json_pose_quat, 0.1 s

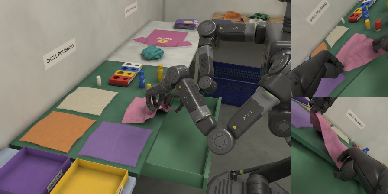R 472 -5 787, 34 1 -94, 94 2 34, 39, tips 15 22 125, 21 71 126, 4 80 125, -12 72 122, -28 73 109. L 513 159 887, 2 0 -100, -97 25 -2, 0, tips 15 -41 125, 22 -52 126, 2 -47 124, -13 -47 122, -28 -49 109. Base. Camera 227 1194 1553, 27 -82 -50, -95 -30 -1
{"right": {"position": [0.472, -0.005, 0.787], "rotation": [0.120, 0.687, 0.706, 0.126], "gripper": 0.039, "thumb": [0.015, 0.022, 0.125], "index": [0.021, 0.071, 0.126], "middle": [0.004, 0.080, 0.125], "ring": [-0.012, 0.072, 0.122], "little": [-0.028, 0.073, 0.109]}, "left": {"position": [0.513, 0.159, 0.887], "rotation": [0.005, -0.613, 0.790, -0.006], "gripper": 0.000, "thumb": [0.015, -0.041, 0.125], "index": [0.022, -0.052, 0.126], "middle": [0.002, -0.047, 0.124], "ring": [-0.013, -0.047, 0.122], "little": [-0.028, -0.049, 0.109]}, "base": [0.000, 0.000, 0.000]}

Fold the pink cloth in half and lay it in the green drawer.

{"right": {"position": [0.475, -0.005, 0.789], "gripper": 0.031, "thumb": [0.015, 0.027, 0.125], "index": [0.021, 0.063, 0.125], "ring": [-0.012, 0.067, 0.122], "little": [-0.028, 0.068, 0.109]}, "left": {"thumb": [0.021, -0.082, 0.100], "index": [0.018, -0.025, 0.112], "middle": [0.005, -0.038, 0.119], "little": [-0.027, -0.050, 0.109]}}
